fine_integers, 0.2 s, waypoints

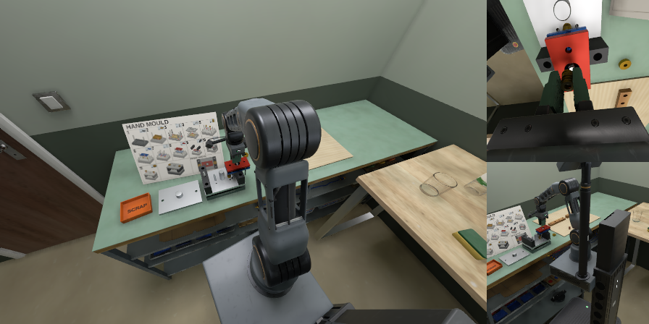R 460 -72 177, 0 0 -100, 99 -15 0, 17. Base. Head -28 48. Camera 10 129 696, 59 -31 -74, -47 -88 0
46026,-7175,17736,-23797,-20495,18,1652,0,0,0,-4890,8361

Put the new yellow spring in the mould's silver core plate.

47116,-2033,17453,-23750,-20453,0,1060,0,0,0,-4885,8362
